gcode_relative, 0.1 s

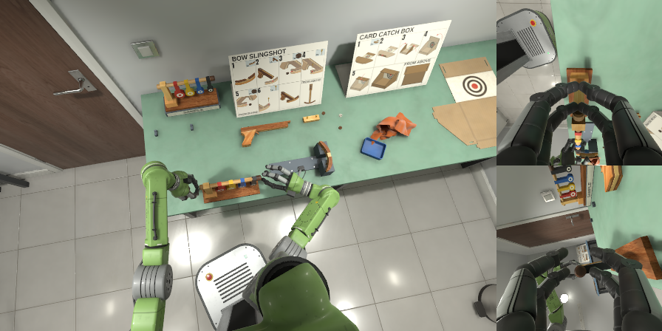R 407 -366 988, 77 64 -5, -15 10 -98, 31, tips 18 -24 146, 18 24 147, -18 24 147, -18 -23 147. L 488 -76 1001, -8 -24 -97, 95 -31 0, 0, tips 19 6 146, 18 -7 146, -18 -9 146, -18 5 146. Base. Camera 198 -166 2052, 25 -14 -96, -47 -88 0

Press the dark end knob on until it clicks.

T1 G91 G1 X1.3 Y4.5 Z-0.1 A0.0 B0.0 C0.0 S30.4
